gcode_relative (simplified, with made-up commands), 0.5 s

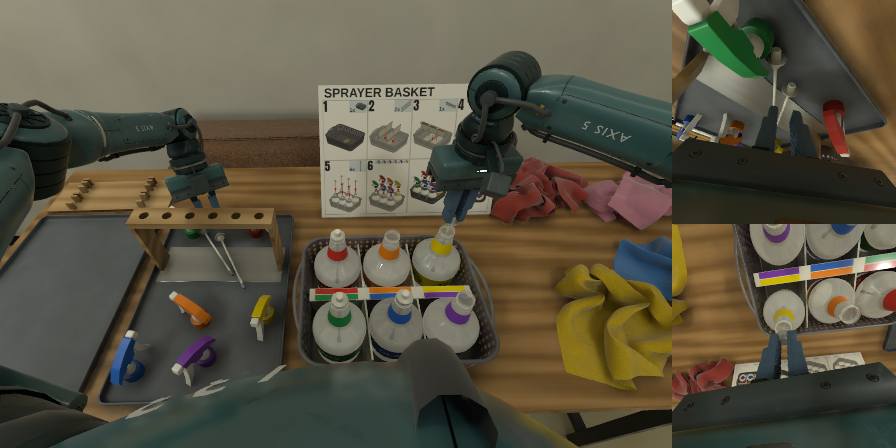R 500 -73 1005, 1 -1 -100, -37 93 -1, 10. L 482 395 864, -36 -32 -88, 73 -68 -4, 17. Base. Head 15 48. Camera 105 20 1376, 65 17 -74, 26 -97 0

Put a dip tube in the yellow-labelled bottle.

T1 G91 G1 X-0.2 Y0.2 Z-20.5 A0.0 B0.0 C0.0 S6.3
